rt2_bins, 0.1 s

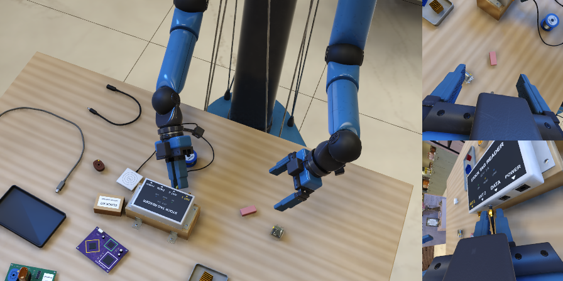R 562 -136 58, 79 35 -51, -13 -71 -69, 15. L 557 116 125, 15 -56 -82, -97 -25 -1, 94. Base. Camera 1398 35 1495, -57 -7 -82, -19 98 5

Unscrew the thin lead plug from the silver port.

0 128 128 128 145 125 128 215 128 128 128 128 128 128 0 128 128 128
